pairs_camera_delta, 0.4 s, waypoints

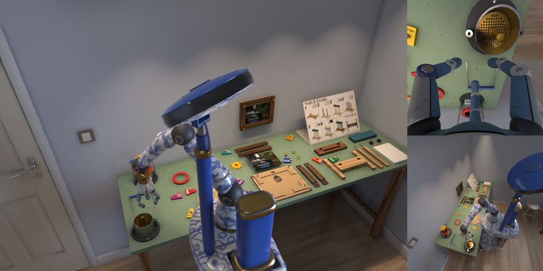R -286 342 1637, 6 81 59, -98 -7 19, 56, tips 0 -37 146, 30 18 146, -31 18 147. Base. Camera 1337, -5 -82 -57

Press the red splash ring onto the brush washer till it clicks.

position x=+44 y=-49 z=+94 rotation rx=-1.0 ry=-6.9 rz=-5.0 grip=+55 thumb thumb_x=+0 thumb_y=-29 thumb_z=+0 index index_x=+26 index_y=+15 index_z=+0 middle middle_x=-26 middle_y=+15 middle_z=+0 | base forward=+0 left=+0 turn_left=+0.0
